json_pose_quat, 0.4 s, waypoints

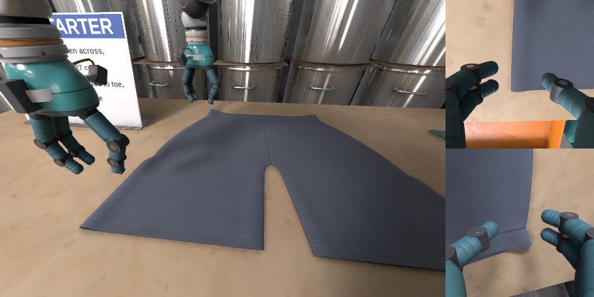R 590 -385 885, -1 1 -100, 95 31 -1, 47, tips 0 -33 146, 12 31 147, -12 31 147. L 454 -64 885, 0 -1 -100, -82 -57 1, 47, tips 0 33 146, 12 -31 146, -12 -32 147. Base. Head -45 35. Camera 170 -62 1053, 58 -58 -57, -71 -71 0
{"right": {"position": [0.590, -0.385, 0.885], "rotation": [0.006, -0.587, -0.809, 0.000], "gripper": 0.047, "thumb": [0.000, -0.033, 0.146], "index": [0.012, 0.031, 0.147], "middle": [-0.012, 0.031, 0.147]}, "left": {"position": [0.454, -0.064, 0.885], "rotation": [0.005, 0.886, -0.463, 0.003], "gripper": 0.047, "thumb": [0.000, 0.033, 0.146], "index": [0.012, -0.031, 0.146], "middle": [-0.012, -0.032, 0.147]}, "base": [0.000, 0.000, 0.000], "head": [-0.784, 0.610]}

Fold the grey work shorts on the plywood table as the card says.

{"right": {"position": [0.594, -0.391, 0.861], "rotation": [0.006, -0.598, -0.802, 0.000], "gripper": 0.048, "index": [0.012, 0.032, 0.147], "middle": [-0.012, 0.032, 0.147]}, "left": {"position": [0.455, -0.066, 0.865], "rotation": [0.002, 0.884, -0.468, 0.004], "gripper": 0.048, "thumb": [0.000, 0.034, 0.145], "index": [0.012, -0.032, 0.146]}, "head": [-0.781, 0.610]}
